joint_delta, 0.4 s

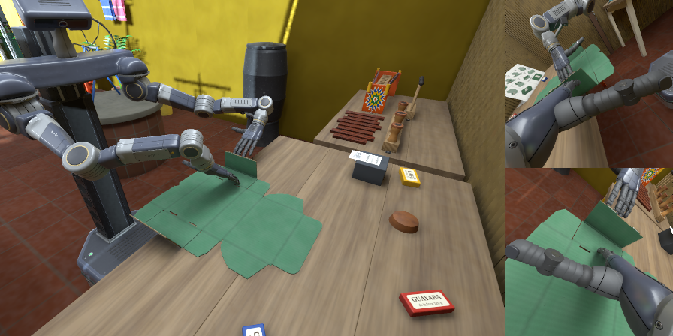R joints -7 75 -56 35 72 -77 -47, 598 69 787, -2 -19 -98, 15 97 -19, 96, tips 122 1 31, 26 143 97, 5 157 97, -17 145 97, -39 123 85. L joints 40 73 -45 28 88 -105 -100, 567 349 804, 1 -16 -99, -6 99 -16, 96, tips 122 -2 32, 26 -143 97, 2 -158 95, -18 -145 98, -38 -123 85. Torso joints 439. Base. Camera 1081 -455 1334, -44 72 -53, 85 52 1

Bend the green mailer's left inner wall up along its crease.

R483508490471493488498500t500500500i500500500m499487514r500501499 L411537470481452529511500t500501499i500499499m507511514r500499499l500500500 B500500500
